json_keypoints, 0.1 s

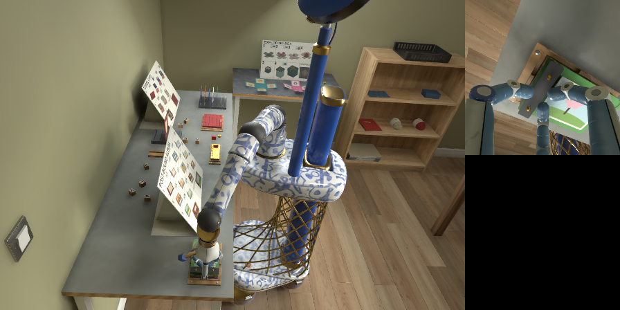R 218 592 38, 3 0 -100, 18 -98 1, 21, tips 0 -22 133, 14 9 132, -13 9 132. Base. Camera 67 1292 1060, 10 -80 -59, -98 -17 7
{"arm": {"points": [213.9, 592.1, 158.2, 214.5, 611.8, 38.1, 221.7, 571.8, 38.5], "thumb": [0.0, -22.5, 133.3], "index": [14.0, 8.9, 132.2], "middle": [-13.2, 8.7, 132.1]}, "base": [0.0, 0.0, 0.000]}

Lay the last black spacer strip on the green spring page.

{"arm": {"points": [213.9, 592.1, 152.9, 215.8, 604.8, 32.8, 220.4, 579.2, 33.0], "thumb": [0.0, -18.6, 131.0], "index": [13.7, 6.8, 131.3], "middle": [-12.6, 5.6, 131.1]}}
